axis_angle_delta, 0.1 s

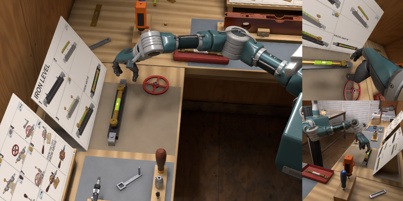R 721 -35 119, 1 0 -100, 99 -13 1, 51, tips 13 14 124, 24 80 126, 7 80 125, -10 40 63, -22 39 57. Base. Camera 29 1102 1426, 31 -60 -74, -89 -45 -1

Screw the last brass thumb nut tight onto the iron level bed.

position: -3.9 -1.5 3.5; rotation: 0.01 0.01 1.00 7.5; gripper: 6.0; thumb: 0.1 -0.5 0.0; index: 0.0 0.4 0.0; middle: 0.0 0.4 0.0; ring: 0.0 0.0 0.1; little: 0.1 0.0 0.2
base: 0.0 0.0 0.0
